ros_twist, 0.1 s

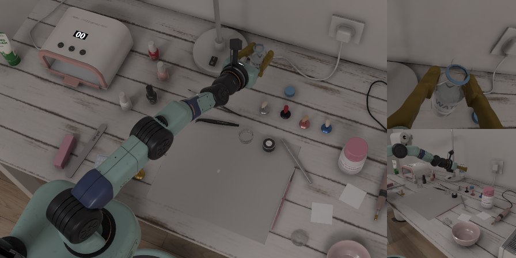R 654 -167 872, 92 -16 -37, -17 -99 0, 36. Camera -107 -444 1995, 39 27 -88, 41 -91 -10

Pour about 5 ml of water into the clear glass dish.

twist: {linear: {x: -0.001, y: 0.000, z: 0.072}, angular: {x: 0.00, y: 0.00, z: 0.00}}
gripper: {position: 0.033}
